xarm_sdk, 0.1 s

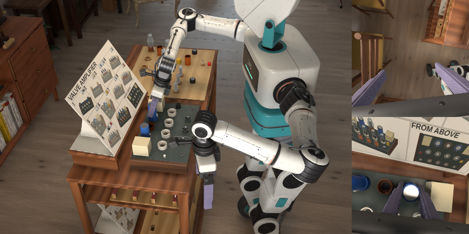R 527 -135 97, 30 -9 -95, -30 -95 0, 35. L 400 441 247, 0 0 -100, 0 -100 0, 128. Base. Camera 546 1246 1233, -7 -76 -65, -99 12 -4
right.set_servo_cartesian([527.2, -135.5, 97.2, 180.0, -18.5, -17.3])
right.set_gripper_position(231)
left.set_servo_cartesian([399.9, 441.0, 247.3, 179.9, 0.1, 0.1])
left.set_gripper_position(850)
base.move(0.0, 0.0, 0.0)

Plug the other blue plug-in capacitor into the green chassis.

right.set_servo_cartesian([526.6, -136.2, 99.2, 179.9, -18.2, -17.3])
right.set_gripper_position(165)
left.set_servo_cartesian([399.7, 440.9, 247.9, 179.9, 0.0, 0.1])
base.move(-0.1, 0.0, 0.0)
